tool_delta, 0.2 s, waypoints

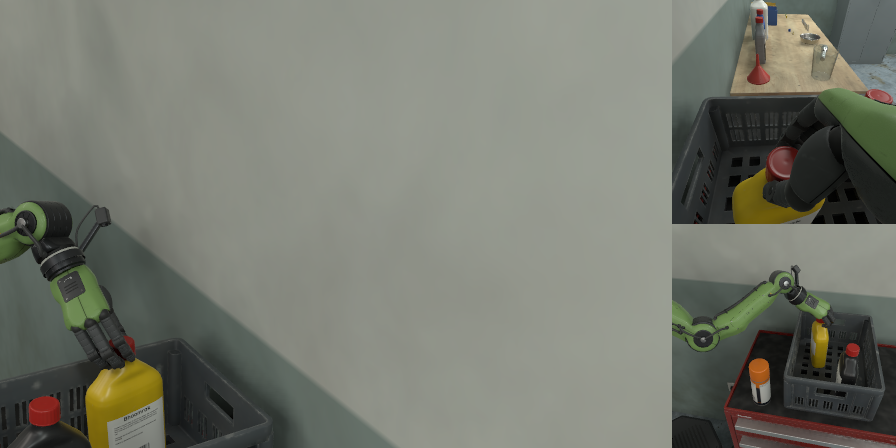R -264 704 1267, 49 87 12, 25 0 -97, 33, tips 16 21 124, 21 68 126, 4 71 125, -12 64 122. Camera 933, 3 36 93, 100 -7 0

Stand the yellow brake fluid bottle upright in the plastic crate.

R499500501500500500504t500499499i500504500m500504500r500504500
